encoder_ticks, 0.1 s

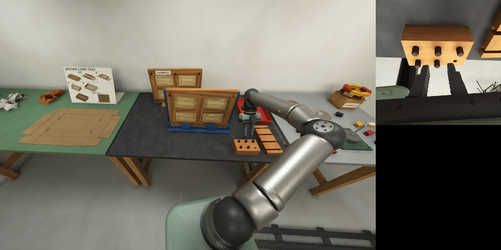R joints 71 65 71 87 122 -104 10, 427 -298 119, -50 2 -86, -3 -100 0, 29. Torso joints 515. Base. Head -9 47. Camera 11 137 706, 67 -11 -73, -16 -99 0
2857,2791,2860,3041,3437,862,2162,29,515,0,0,2048,1945,2582

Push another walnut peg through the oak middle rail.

2856,2777,2817,3063,3450,908,2155,29,515,0,0,2048,1944,2582
